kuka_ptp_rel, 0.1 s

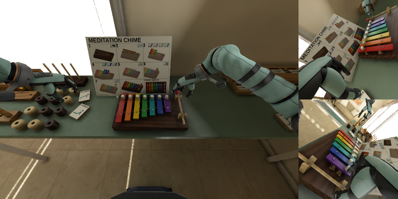R joints 76 60 -44 95 129 -87 -10, 552 -145 880, -4 0 -100, 14 99 0, 33, tips 13 8 104, 13 70 105, 6 37 62. L joints 55 105 -29 122 121 -62 22, 485 299 950, 0 0 -100, -82 57 0, 24, tips 12 -14 104, 12 -65 105, 6 -37 62. Torso joints 134. Base. Head 0 34. Camera 226 1 1235, 64 0 -77, 0 -100 0

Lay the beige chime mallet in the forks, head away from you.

R: PTP_REL {A1 -0.17, A2 2.17, A3 0.59, A4 1.28, A5 -1.17, A6 1.43, A7 2.41}
R: GRIP(32.9)
L: GRIP(24.5)
